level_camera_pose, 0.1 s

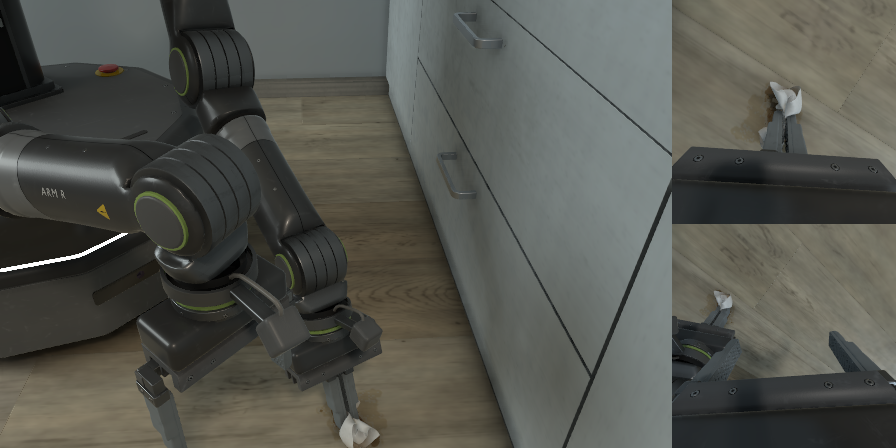R -93 407 312, 0 100 0, -66 0 -75, 110. L 11 591 420, 19 93 -32, -86 0 -51, 4. Camera 607, 0 58 82, 100 0 0
R477602328500600500434500425110 L503648355519593468414500449004

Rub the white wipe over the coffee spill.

L497648353518593469414500449005
